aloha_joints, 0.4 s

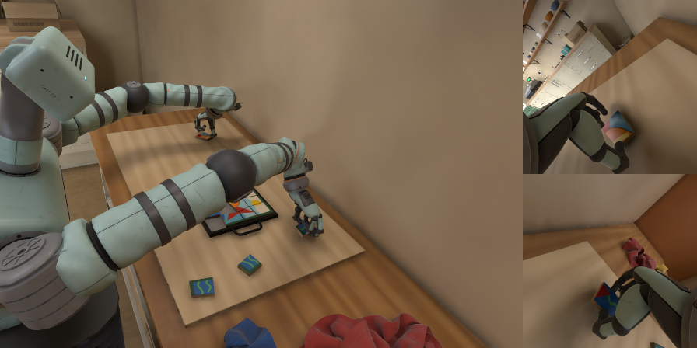R joints 126 24 -126 51 145 -109 163, 670 -144 39, 0 0 -100, 7 -100 0, 20, tips 13 16 91, 14 61 92, 5 37 53. L joints 98 59 -82 49 118 -133 171, 642 463 29, 0 0 -100, 41 -91 0, 34, tips 13 -7 92, 13 -71 93, 6 -36 62. Torso joints 124. Base. Camera 190 -632 627, 47 70 -54, 86 -50 10
[1.711, 1.025, -1.428, 0.849, 2.056, -2.325, 2.988, 0.42, 0.013, -0.007, 0.092, 0.013, -0.071, 0.093, 0.006, -0.036, 0.062, 2.196, 0.415, -2.196, 0.889, 2.526, -1.907, 2.836, 0.25, 0.013, 0.016, 0.091, 0.014, 0.061, 0.092, 0.005, 0.037, 0.053, 0.124, 0.000, 0.000, 0.000]

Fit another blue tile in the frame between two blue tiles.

[1.711, 1.025, -1.428, 0.849, 2.056, -2.325, 2.988, 0.42, 0.013, -0.008, 0.093, 0.012, -0.071, 0.094, 0.006, -0.036, 0.062, 2.163, 0.403, -2.197, 0.881, 2.497, -1.876, 2.836, 0.06, 0.013, 0.022, 0.089, 0.015, 0.054, 0.090, 0.005, 0.037, 0.053, 0.124, 0.000, 0.000, 0.000]
